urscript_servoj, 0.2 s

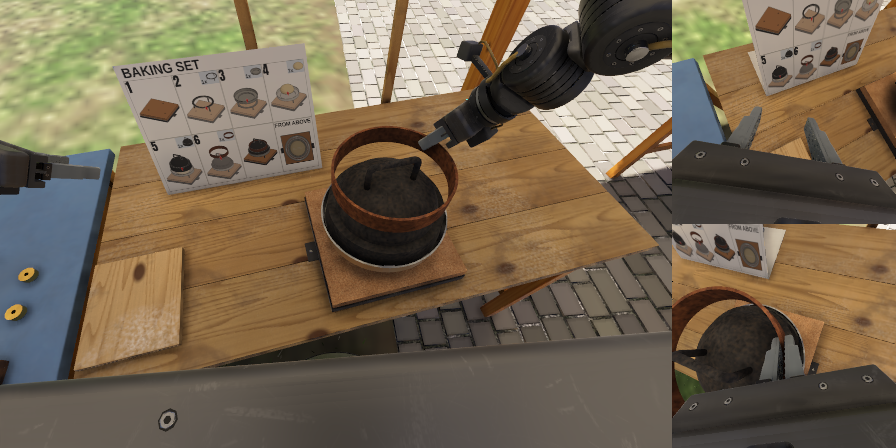R joints 118 48 -117 125 -47 -4 -53, 523 -210 233, 37 38 -85, 64 -77 -6, 5. L joints 125 83 -115 127 -57 -4 -71, 490 413 247, 58 -27 -77, -42 -91 0, 60. Torso joints 687. Base. Camera 119 -5 608, 53 -4 -85, -7 -100 0
servoj([2.0579, 0.8409, -2.0349, 2.1744, -0.8264, -0.0659, -0.9274]) # right
rq_move(243) # right
servoj([2.1770, 1.4424, -2.0147, 2.2134, -0.9993, -0.0748, -1.2331]) # left
rq_move(115) # left
set_torso([0.687])
set_base([0.000, 0.000, 0.0000])

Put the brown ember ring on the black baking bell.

servoj([2.0591, 0.8494, -2.0320, 2.1742, -0.8219, -0.0507, -0.9261]) # right
rq_move(255) # right
servoj([2.1772, 1.4436, -2.0147, 2.2142, -0.9995, -0.0750, -1.2335]) # left
set_base([0.000, 0.000, 0.0001])
